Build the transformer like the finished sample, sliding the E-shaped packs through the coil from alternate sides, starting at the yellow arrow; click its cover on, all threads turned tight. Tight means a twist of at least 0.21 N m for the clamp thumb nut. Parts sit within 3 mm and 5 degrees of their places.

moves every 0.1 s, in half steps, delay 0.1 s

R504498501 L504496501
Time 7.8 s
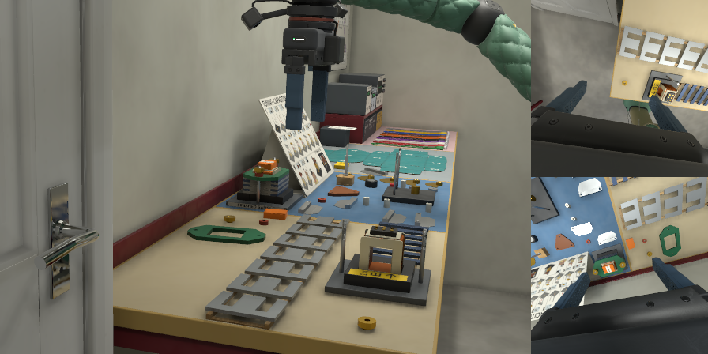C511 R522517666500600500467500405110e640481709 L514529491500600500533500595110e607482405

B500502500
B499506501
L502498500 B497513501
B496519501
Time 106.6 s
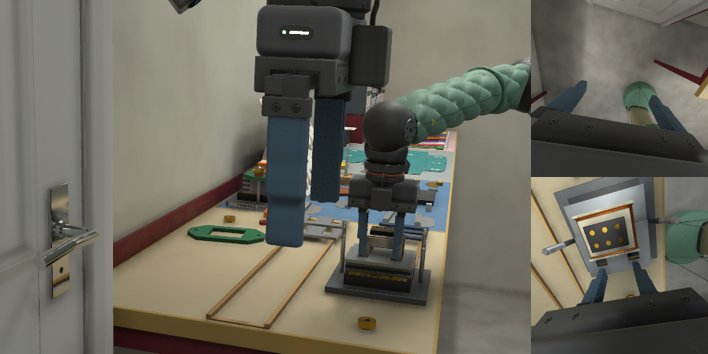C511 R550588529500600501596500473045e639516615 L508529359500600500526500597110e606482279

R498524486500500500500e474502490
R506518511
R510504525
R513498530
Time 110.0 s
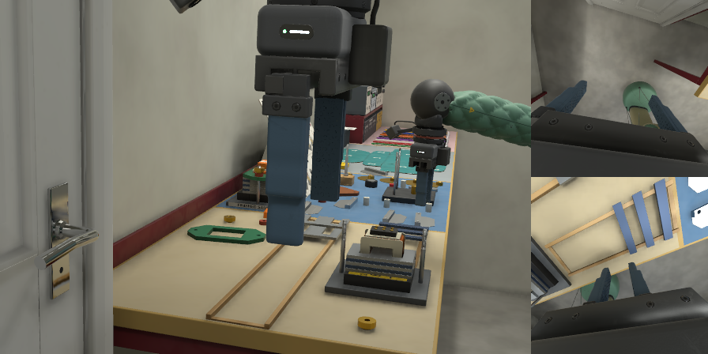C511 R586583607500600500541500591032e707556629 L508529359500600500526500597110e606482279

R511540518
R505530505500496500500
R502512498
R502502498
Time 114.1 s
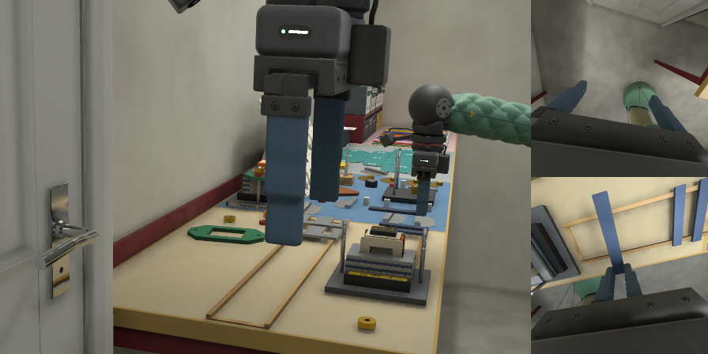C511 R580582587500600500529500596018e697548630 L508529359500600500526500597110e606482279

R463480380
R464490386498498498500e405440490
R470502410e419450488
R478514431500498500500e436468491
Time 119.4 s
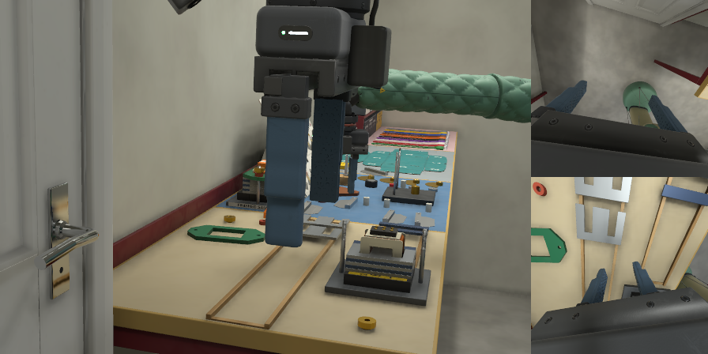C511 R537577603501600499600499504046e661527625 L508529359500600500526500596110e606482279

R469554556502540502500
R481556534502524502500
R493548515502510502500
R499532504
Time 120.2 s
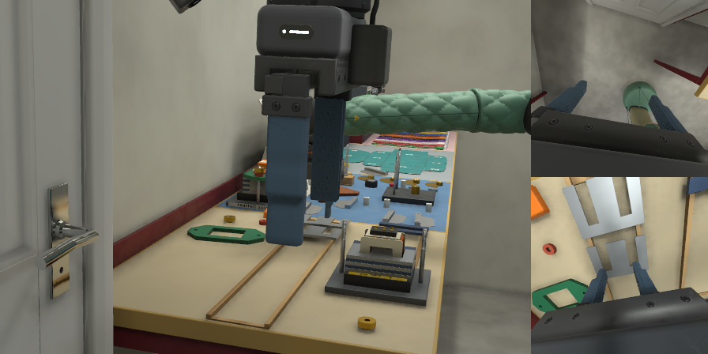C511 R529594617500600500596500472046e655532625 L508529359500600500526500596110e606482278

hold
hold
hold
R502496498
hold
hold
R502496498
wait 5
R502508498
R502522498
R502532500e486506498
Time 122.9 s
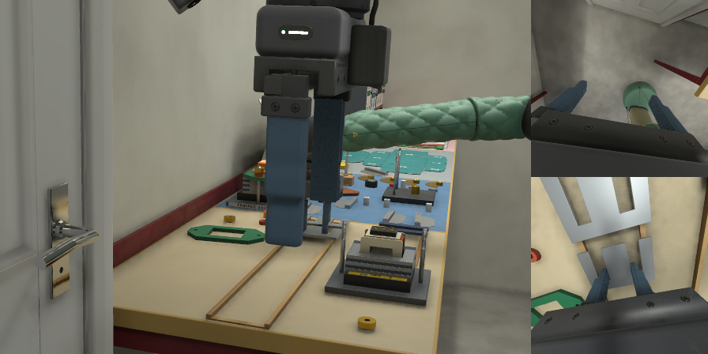C511 R529604616500600500596500471037e655534625 L508529359500600500526500596110e606482278

R500496500500500500490
R500496498
R502496498
hold
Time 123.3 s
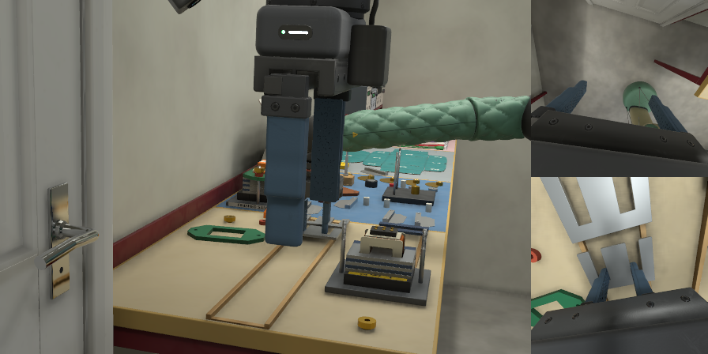C511 R528604616500600500596500472037e654534625 L508529359500600500526500596110e606482278

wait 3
R502482498
R502468498500498500500
R505446491500488500500
R509432482500474500500
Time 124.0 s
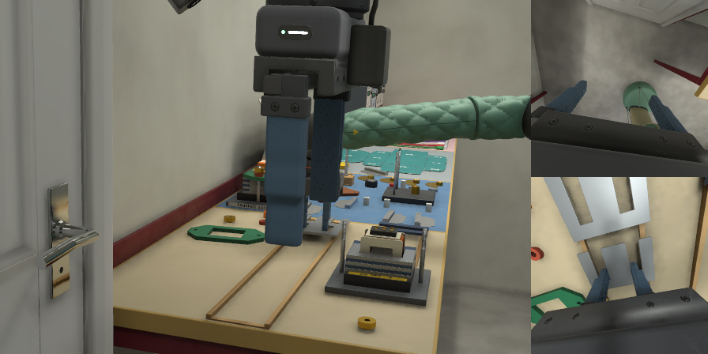C511 R529601616500600500596500472037e655533625 L508529359500600500526500596110e606482278

R519430468500452500500e506484497
R525436457500432500500e510486498
R528446451500420500500e508488499
R530454448500414500500e510494500
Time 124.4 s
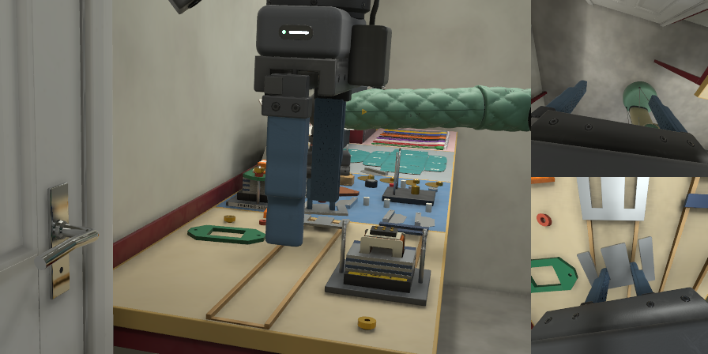C511 R532588611500600500600500505037e658531625 L508529359500600500526500596110e606482278

R530464448500414500500e508498501
R529468446500412500500e506500501
R529472446500412500500e504500501
R532476448500414500500e506500501
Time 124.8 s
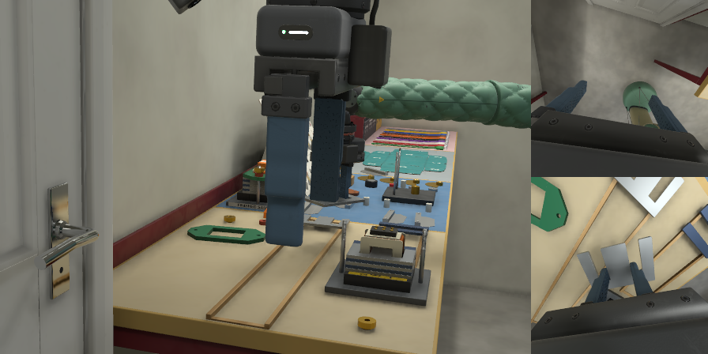C511 R538580600500600500576500565037e662530626 L508529359500600500526500597110e606482278

R531478446500412500500e506500501
R529480446500412500500e500502500
R529484446500412500500e498502500
R530488448500414500500e498502500
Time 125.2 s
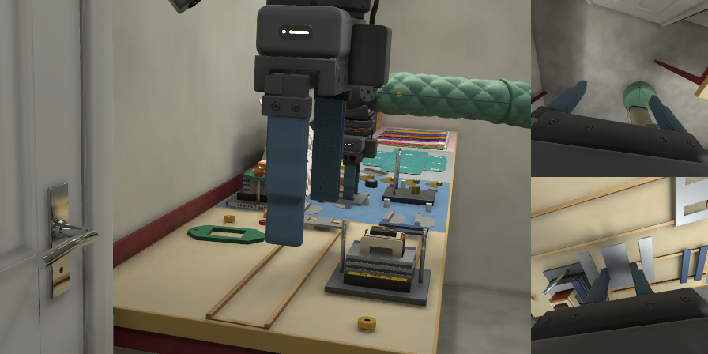C511 R544577590499600501529500596037e666530626 L508529359500600500526500596110e606482279

R530492448500414498500e498500500
R531494446498412498500e496504501
R531498446498410500500e496506501
R530504448500412500500e496504501
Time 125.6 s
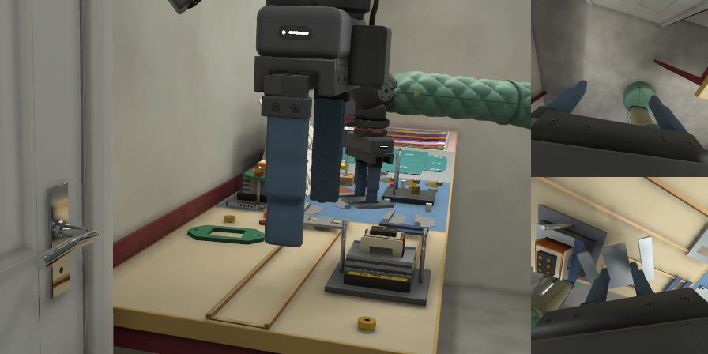C511 R551575577500600500458500591037e667531627 L508529359500600500526500596110e606482279

R530512448500416500500e494506501
R530520448500418500500e492510501
R523534459500432500500e490514502
R516544473498454500500e492514501
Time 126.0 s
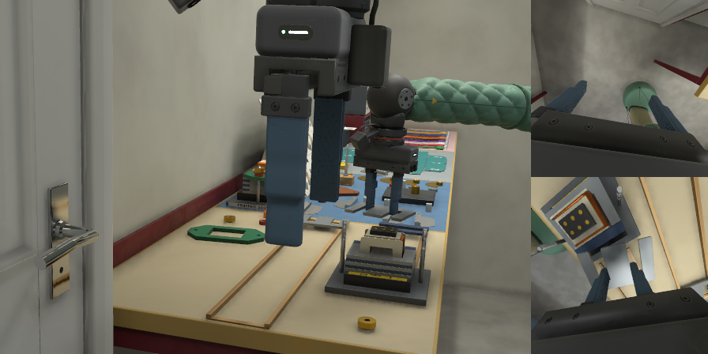C511 R557579567500600500412500547037e668533627 L508529359500600500526500596110e606482279

R510540486498474500500
R505528495
R504514499
hold
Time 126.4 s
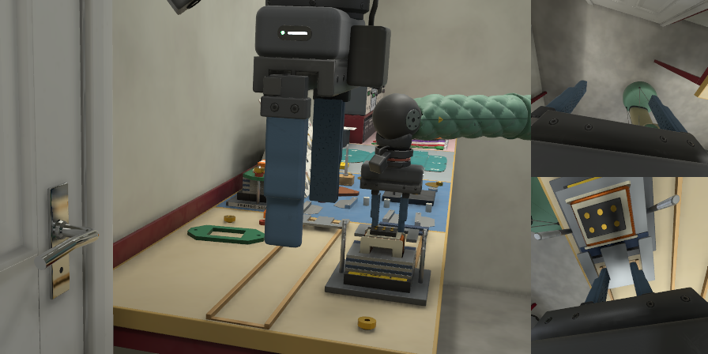C511 R559588563500600500404500527037e668536628 L508529359500600500526500596110e606482279

R502496500500500500500
hold
hold
R499498494
R498500490
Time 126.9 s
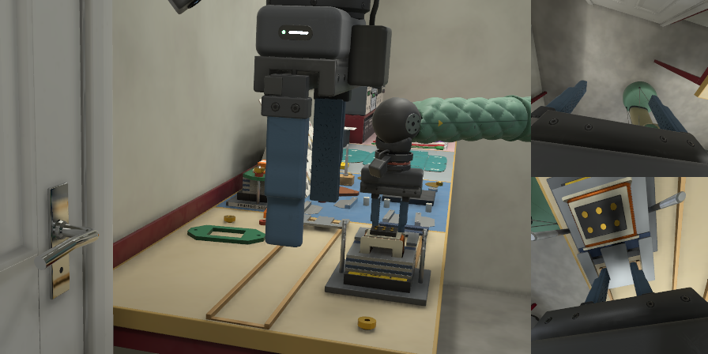C511 R559589563500600500404500527037e668537628 L508529359500600500526500596110e606482279

R498500486
R497496484
R496496476
R495496468
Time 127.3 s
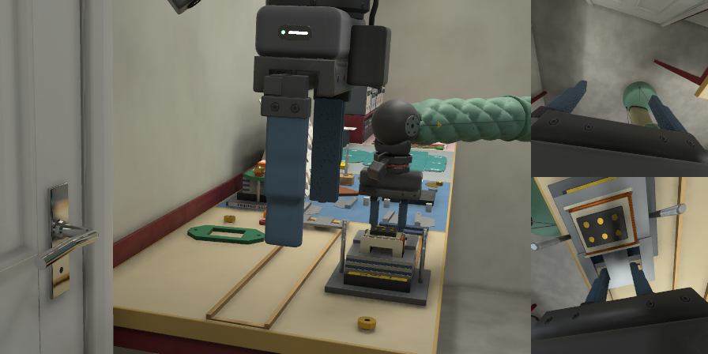C511 R559589561500600500404500527037e666536627 L508529359500600500526500596110e606482279

R492496467
R493496473
R497496482
hold
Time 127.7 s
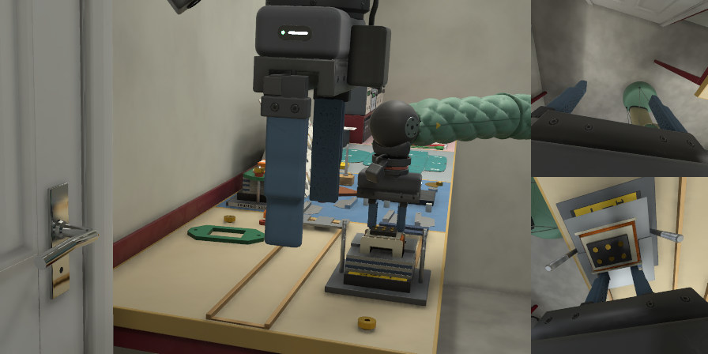C511 R557589554500600500404500527037e661534626 L508529359500600500526500596110e606482279

hold
hold
hold
hold
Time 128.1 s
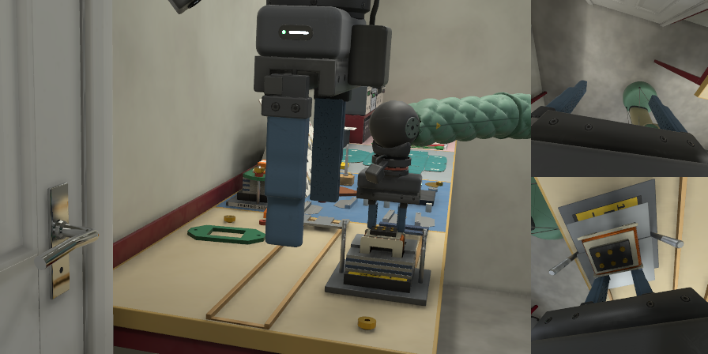C511 R557589553500600500404500527037e660534626 L508529359500600500526500596110e606482279

R502496502
hold
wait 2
R502498500500500500510
R502498500500500500508
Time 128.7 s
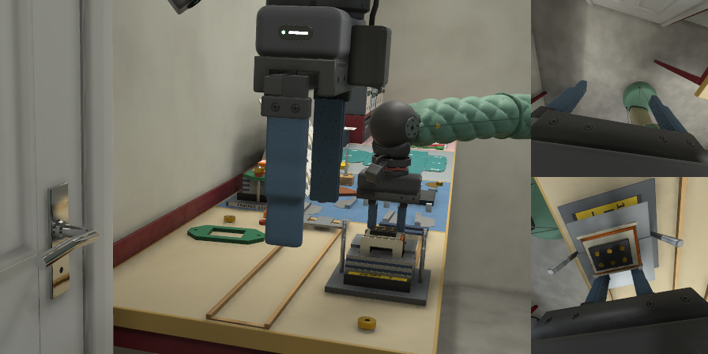C511 R557590554500600500404500527037e661534626 L508529359500600500526500597110e606482279

hold
hold
R502492500
R502480500e491486495
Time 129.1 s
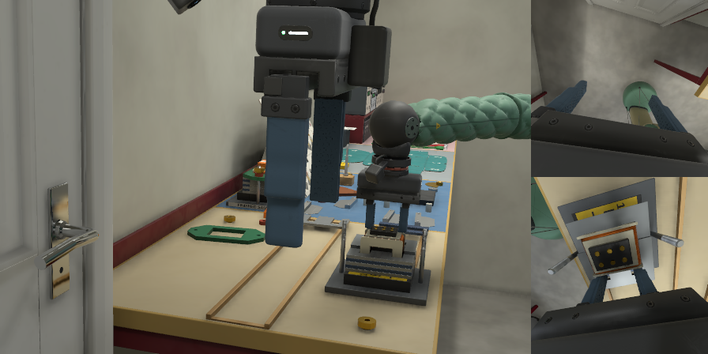C511 R557589554500600500404500527045e661534626 L508529359500600500526500596110e606482279

R506476509
R511484527
R516494546
R518500558
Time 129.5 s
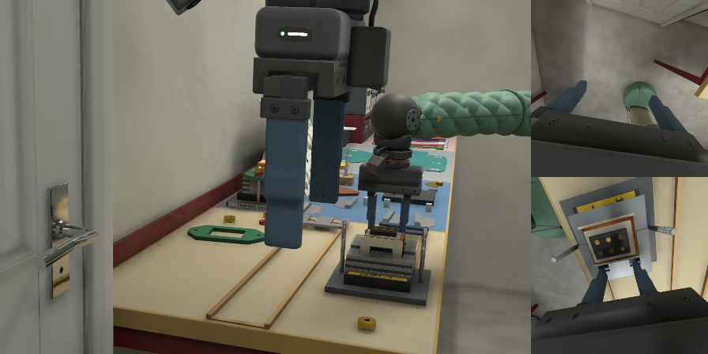C511 R558586557500600500404500527045e663533626 L508529359500600500526500596110e606482278

R517510552
R511522527
R502522502
R495512483
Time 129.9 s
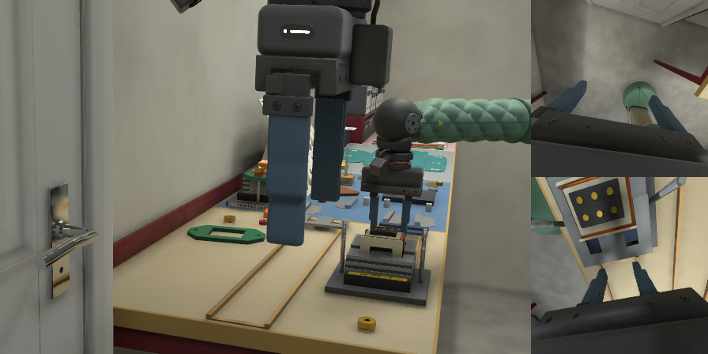C511 R560590566500600499404500527045e670538628 L508529359500600500526500597110e606482279

R493500473e470482493
R493496469e468482493
R495496470
R496498476
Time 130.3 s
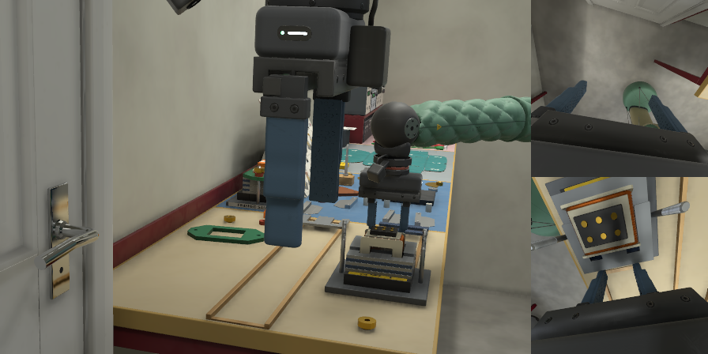C511 R558591560500600500404500527045e667536627 L508529359500600500526500596110e606482279

R498498486
hold
hold
hold
R505490503
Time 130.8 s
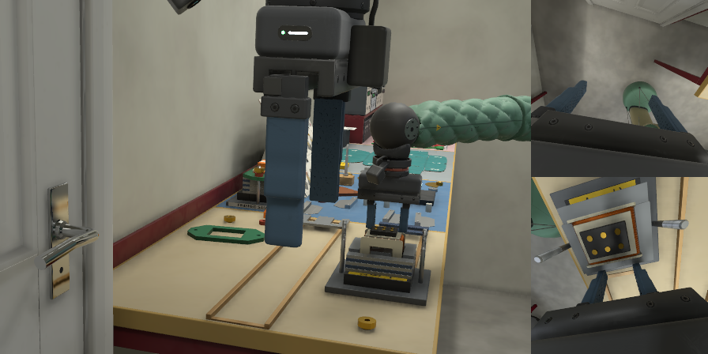C511 R558591558500600500404500527045e664535627 L508529359500600500526500596110e606482279

R506482509
R506476511500504500500
R509474515500508500500
R517474530500520500500
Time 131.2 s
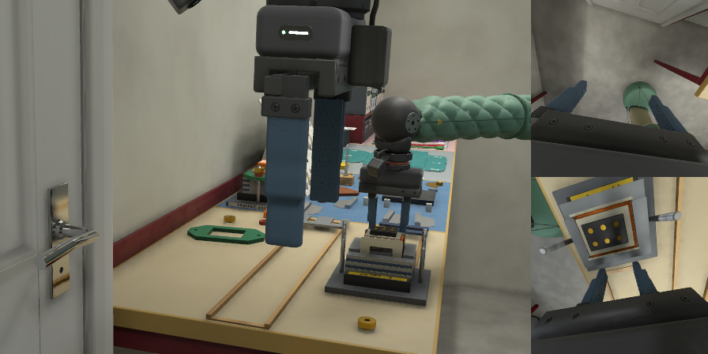C511 R559587560500600500404500529045e665535627 L508529359500600500526500597110e606482279

R528474548500534500500
R540476570500550500500e562516508
R549480585500562500493
R555484598500572500500
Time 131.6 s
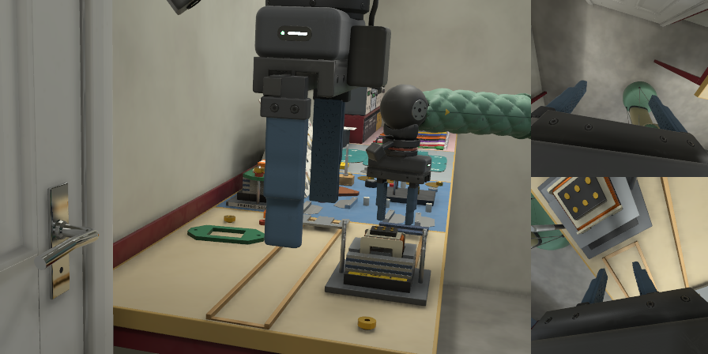C511 R565583572500600499417500555045e675538629 L508529359500600500526500596110e606482279

R558488604502576500500
R561492609502580500500
R559496608500578500494
R561502607500580500500
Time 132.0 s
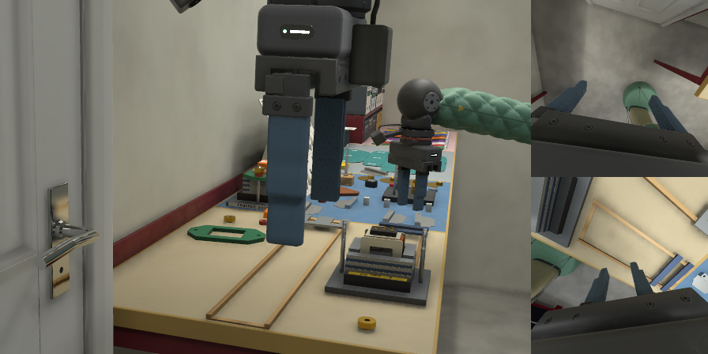C511 R577581595499600500460500591032e694548630 L508529359500600500526500597110e606482279

R558508602502576498500
R552516591502568498500
R541522576502556500500
R532530555502542500500
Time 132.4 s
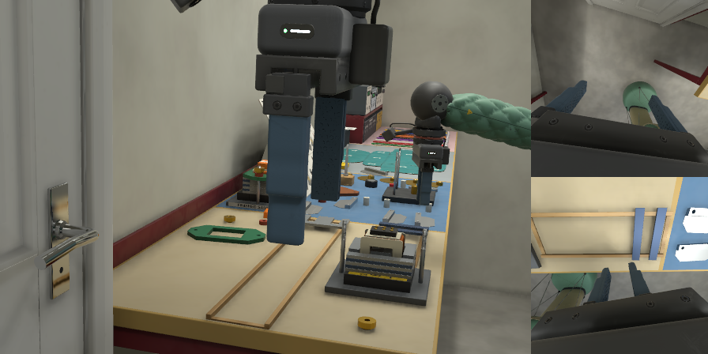C511 R588584616500600499512501599032e709558629 L508529359500600500526500597110e606482279

R520536535502526500500
R511534516500514500500
R505528503
R502514498
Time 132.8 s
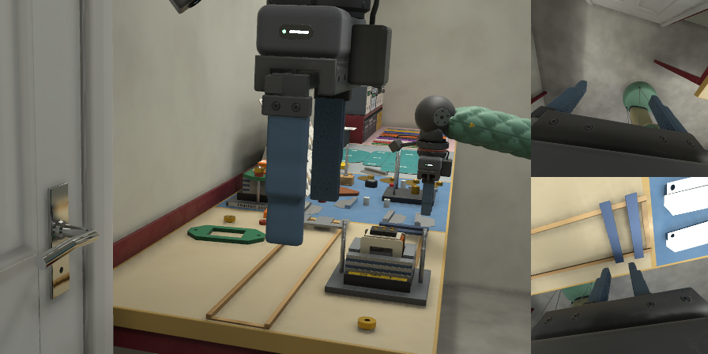C511 R591591623500600499529501596032e715562627 L508529359500600500526500597110e606482279

hold
hold
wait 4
R501494496
hold
